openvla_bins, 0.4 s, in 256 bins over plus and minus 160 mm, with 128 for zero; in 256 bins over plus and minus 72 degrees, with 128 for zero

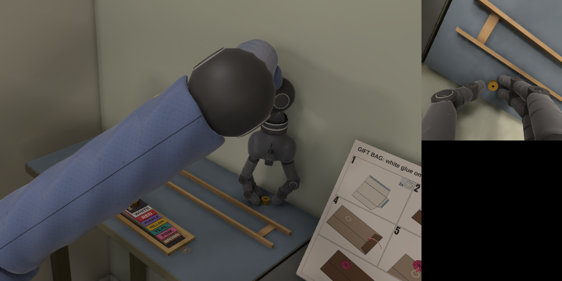R 135 131 1326, -4 88 48, -97 -15 20, 27, tips 0 -25 177, 15 24 178, -15 24 179. Base. Camera 775, 4 -87 -48

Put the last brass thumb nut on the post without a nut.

128 129 128 128 128 128 28 128 132 128 128 123 128 128 123 128 128 128 128
